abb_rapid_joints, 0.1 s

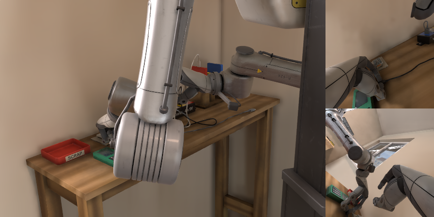R joints 14 9 -48 99 95 -34 -91, 415 228 143, 21 82 -53, -20 57 80, 15, tips 15 29 134, 16 72 136, 7 47 81, -11 43 71. L joints -21 16 -13 113 -12 -54 55, 423 344 8, 15 -15 -98, -85 -53 -5, 0, tips 18 -41 122, 20 -61 123, 7 -48 68, -11 -45 60. Torso joints 835. Base. Camera -574 415 449, 93 -18 -31, -21 -98 -4
T_ROB_R: MoveAbsJ [14.4,8.5,-48.2,99.3,94.6,-33.6,-90.5], vmax, fine, tool0;
T_ROB_R: g_MoveTo 14.6;
T_ROB_R: Set_thumb [15.0,29.1,134.1];
T_ROB_R: Set_index [16.3,72.4,135.5];
T_ROB_R: Set_middle [7.0,47.3,80.5];
T_ROB_R: Set_ring [-10.7,43.4,71.3];
T_ROB_L: MoveAbsJ [-21.1,16.2,-13.1,113.2,-12.5,-53.7,55.5], vmax, fine, tool0;
T_ROB_L: g_MoveTo 0.0;
T_ROB_L: Set_thumb [18.1,-40.7,121.8];
T_ROB_L: Set_index [20.4,-60.7,123.5];
T_ROB_L: Set_middle [7.0,-47.8,68.1];
T_ROB_L: Set_ring [-11.0,-45.5,60.4];
Set_torso [834.8];
Set_base [0.0,0.0,0.0];

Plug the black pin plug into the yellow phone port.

T_ROB_R: g_MoveTo 14.9;
T_ROB_R: Set_thumb [14.8,28.9,134.1];
T_ROB_R: Set_index [15.9,72.9,135.4];
T_ROB_R: Set_middle [6.6,47.3,80.3];
T_ROB_R: Set_ring [-10.7,43.5,71.1];
T_ROB_L: MoveAbsJ [-21.2,16.8,-13.1,116.0,-11.7,-56.4,55.0], vmax, fine, tool0;
T_ROB_L: Set_thumb [18.9,-49.4,119.0];
T_ROB_L: Set_index [21.2,-52.4,119.7];
T_ROB_L: Set_middle [7.0,-47.9,67.7];
T_ROB_L: Set_ring [-11.0,-45.6,60.0];
Set_base [0.0,0.1,0.0];
